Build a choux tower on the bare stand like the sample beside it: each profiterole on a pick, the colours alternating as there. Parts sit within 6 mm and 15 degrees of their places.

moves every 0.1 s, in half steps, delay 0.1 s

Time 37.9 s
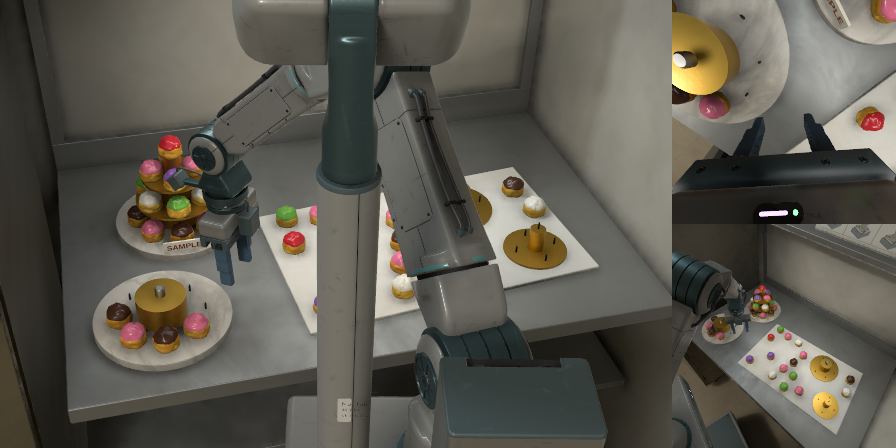C537 R467752555504600497539501592052e518637513

R555502589500514502500
R553502589502514502500
R553502589502512504500
R553500589502512504500
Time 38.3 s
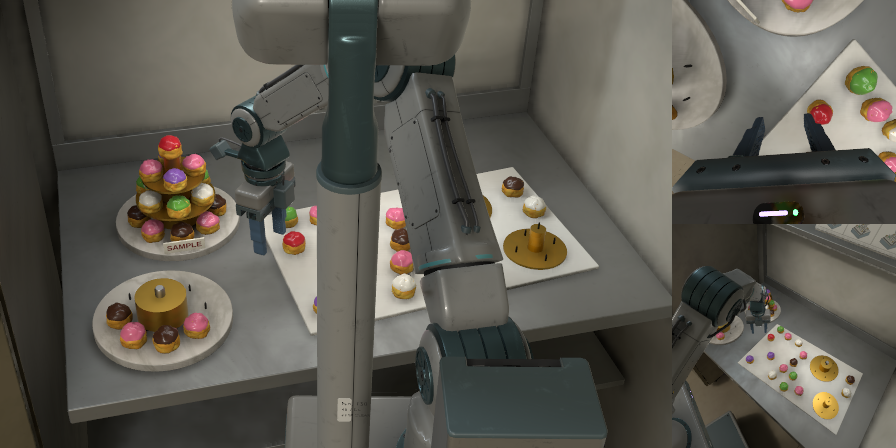C537 R477752572502600498547501589052e526643521

R555502589502512502500
R553502587502512502500
R552502585502510502500
R545502576502508502500
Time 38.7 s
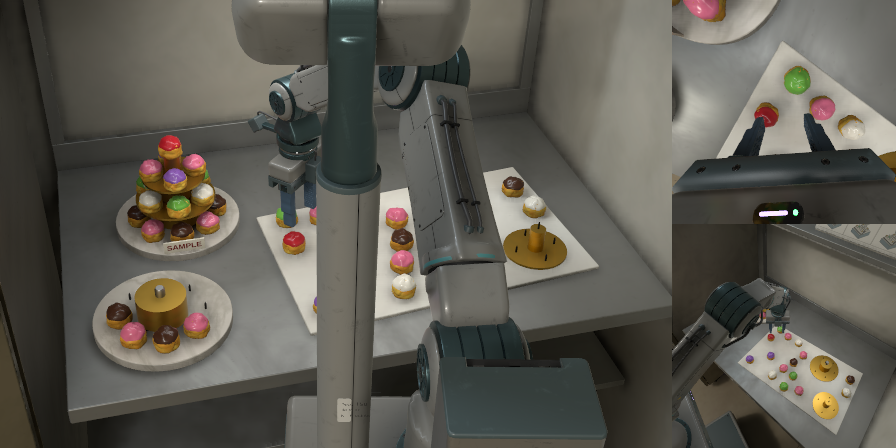C537 R489753591501600499554501584052e531651527

R534502557502506502500
R521500534
R509500513500502500500
hold
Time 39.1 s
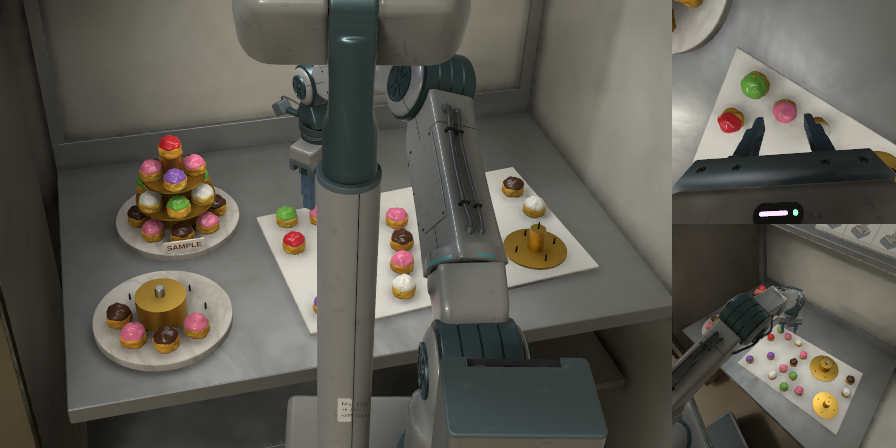C537 R495753600500600499557501582052e533656530

hold
hold
R500518500
R500536500
